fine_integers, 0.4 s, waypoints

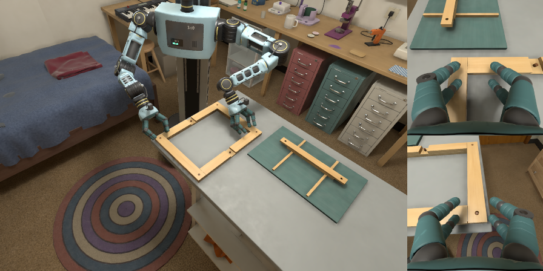R 604 -7 844, 49 61 -63, 76 -64 -3, 50, tips 19 -33 131, 19 33 131, -19 33 131, -19 -39 131. L 488 378 845, 46 58 -67, 79 -62 0, 52, tips 19 34 131, 19 -34 131, -19 -33 131, -19 34 132. Base. Camera 1304 294 1625, -68 -10 -73, -17 98 3
60364,-683,84366,-23004,-10508,-10806,4981,1857,-3330,13126,1857,3271,13090,-1857,3316,13098,-1857,-3851,13144,48791,37766,84519,-23265,-11263,-10282,5171,1863,3376,13122,1857,-3414,13141,-1857,-3337,13105,-1857,3375,13161,0,0,0

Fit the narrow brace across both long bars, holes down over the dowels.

60498,-582,82963,-23189,-10791,-10902,4965,1857,-3270,13062,1857,3314,13078,-1857,3325,13092,-1857,-3619,13226,48877,37839,86285,-23277,-11407,-10340,5128,1863,3357,13120,1857,-3382,13138,-1857,-3328,13142,-1857,3342,13159,1,-1,1
